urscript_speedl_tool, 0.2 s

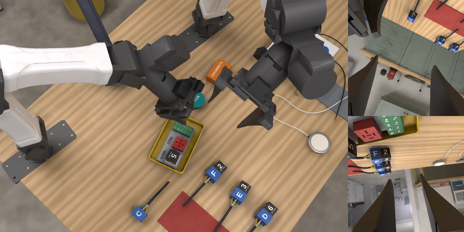R 39 805 312, 66 68 -32, 43 0 90, 39. L 114 658 264, -58 66 -47, 76 25 -59, 75. Camera 1724, 1 93 36, 100 -1 0

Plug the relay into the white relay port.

halt
